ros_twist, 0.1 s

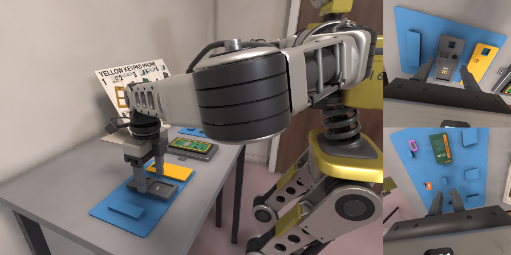R 381 -167 55, 0 0 -100, 100 -8 0, 22. L 417 321 37, 0 0 -100, -8 -100 0, 66. Base. Camera 157 700 362, 33 -86 -39, -93 -35 -2

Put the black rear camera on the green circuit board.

right_twist: {linear: {x: -0.022, y: -0.163, z: -0.022}, angular: {x: 0.00, y: 0.00, z: 0.00}}
right_gripper: {position: 0.027}
left_twist: {linear: {x: 0.000, y: 0.000, z: 0.000}, angular: {x: 0.00, y: 0.00, z: 0.00}}
left_gripper: {position: 0.066}
cmd_vel: {linear: {x: 0.000, y: 0.000}, angular: {z: 0.00}}
